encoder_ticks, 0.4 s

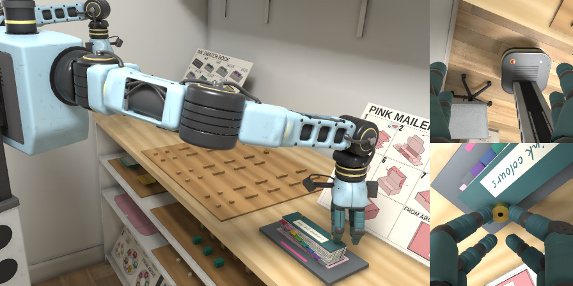R joints 89 96 -102 75 91 -74 -49, 342 -664 65, 4 -7 -100, 88 47 0, 10, tips 19 -14 131, 19 13 130, -19 13 130, -19 -13 131. L joints 109 60 -92 115 -76 98 -33, 415 222 237, 0 0 -100, 0 -100 0, 112, tips 19 66 131, 19 -66 131, -19 -66 131, -19 66 131. Torso joints 668. Base. Camera -401 -877 538, 74 56 -36, 62 -79 4
3060,3142,885,2898,3080,1208,1487,10,19,-14,131,19,13,130,-19,13,130,-19,-13,131,3283,2725,997,3358,1188,3166,1667,112,19,66,131,19,-66,131,-19,-66,131,-19,66,131,668,0,0,2048

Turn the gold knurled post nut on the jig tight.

3058,3143,893,2899,3059,1150,2212,9,19,-12,131,19,14,131,-19,14,130,-19,-13,130,3285,2724,999,3354,1190,3169,1665,112,19,66,131,19,-66,131,-19,-66,131,-19,66,131,666,0,0,2048
